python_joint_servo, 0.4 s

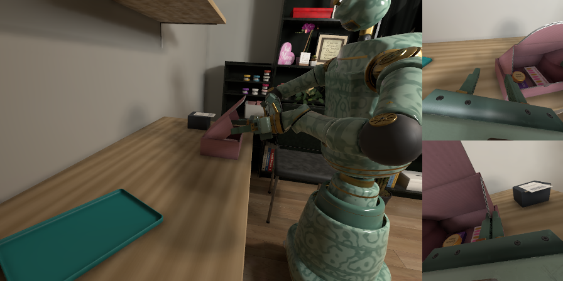R joints 73 24 -107 112 13 -124 150, 545 -77 855, 99 -6 -8, -6 -100 -3, 2. L joints 60 61 -80 138 8 -75 92, 512 185 892, 91 -21 -34, -30 -93 -20, 55. Torso joints 235. Base. Camera 484 918 1109, 15 -93 -34, -98 -18 5
right.servo_j([1.272, 0.412, -1.869, 1.962, 0.232, -2.160, 2.616])
right.gripper.move(0.002)
left.servo_j([1.045, 1.069, -1.396, 2.411, 0.133, -1.304, 1.611])
left.gripper.move(0.055)
torso.move(0.235)
base.move(0.000, 0.000, 0.000)

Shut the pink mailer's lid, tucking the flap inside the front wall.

right.servo_j([1.271, 0.411, -1.868, 1.960, 0.230, -2.163, 2.617])
right.gripper.move(0.000)
left.servo_j([1.506, 1.167, -1.422, 2.340, 1.019, -1.122, 0.868])
left.gripper.move(0.075)
